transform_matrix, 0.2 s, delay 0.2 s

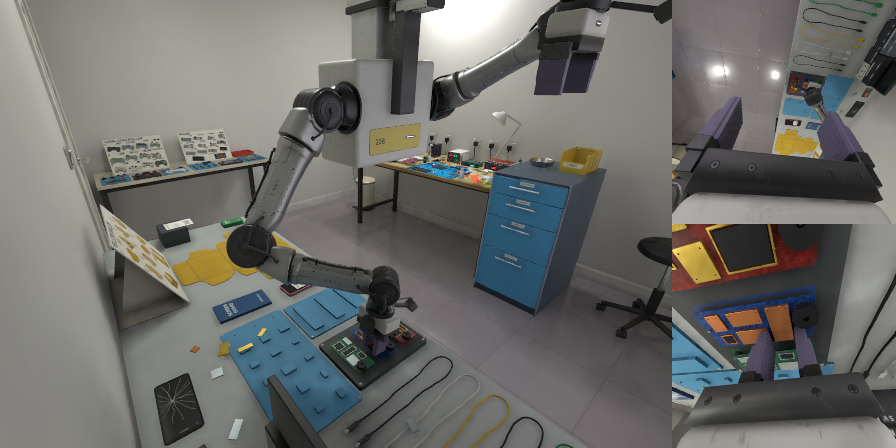R 300 -266 839, -3 -12 -99, 100 2 -4, 27. L 508 -52 1435, 0 0 -100, 0 -100 0, 94. Base. Camera 752 -704 1449, -74 54 -40, 59 80 -2
right matrix: -0.026 0.999 -0.035 0.300 0.993 0.022 -0.117 -0.266 -0.116 -0.038 -0.993 0.839; gripper: 0.027
left matrix: 1.000 0.000 -0.001 0.508 0.000 -1.000 0.000 -0.052 -0.001 0.000 -1.000 1.435; gripper: 0.094
base: 0.000 0.000 0.000

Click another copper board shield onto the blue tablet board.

right matrix: -0.026 0.999 -0.033 0.300 0.993 0.022 -0.118 -0.267 -0.117 -0.036 -0.992 0.844; gripper: 0.006
left matrix: 1.000 0.001 -0.001 0.508 0.001 -1.000 0.000 -0.052 -0.001 0.000 -1.000 1.435
